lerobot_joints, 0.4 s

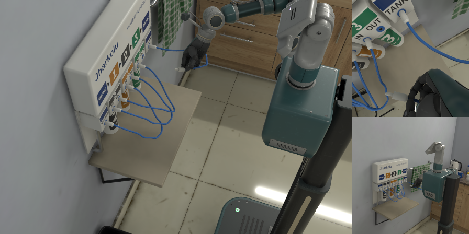R joints 40 82 -52 116 101 -54 88, 439 -203 228, -10 89 -44, 54 -33 -78, 0, tips 18 40 105, 19 51 107, 7 45 62, -10 44 55, -23 42 50. Torso joints 757. Camera 102 870 1436, 20 -57 -80, -94 -34 1
{"j1.pos": 40.4, "j2.pos": 81.6, "j3.pos": -52.3, "j4.pos": 116.1, "j5.pos": 100.7, "j6.pos": -53.9, "j7.pos": 88.2, "grip.pos": 0, "thumb_x.pos": 18.0, "thumb_y.pos": 39.7, "thumb_z.pos": 105.5, "index_x.pos": 19.4, "index_y.pos": 51.1, "index_z.pos": 107.4, "middle_x.pos": 6.6, "middle_y.pos": 45.2, "middle_z.pos": 61.7, "ring_x.pos": -10.5, "ring_y.pos": 43.7, "ring_z.pos": 55.1, "little_x.pos": -22.5, "little_y.pos": 41.9, "little_z.pos": 50.0, "t1.pos": 757.0}

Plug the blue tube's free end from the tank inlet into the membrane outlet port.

{"j1.pos": 41.8, "j2.pos": 76.3, "j3.pos": -51.5, "j4.pos": 108.6, "j5.pos": 105.6, "j6.pos": -52.4, "j7.pos": 114.7, "grip.pos": 0, "thumb_x.pos": 20.9, "thumb_y.pos": 59.7, "thumb_z.pos": 91.6, "index_x.pos": 24.4, "index_y.pos": 31.1, "index_z.pos": 92.5, "middle_x.pos": 6.6, "middle_y.pos": 45.0, "middle_z.pos": 62.7, "ring_x.pos": -10.6, "ring_y.pos": 43.8, "ring_z.pos": 55.2, "little_x.pos": -22.2, "little_y.pos": 41.8, "little_z.pos": 49.9, "t1.pos": 757.0}
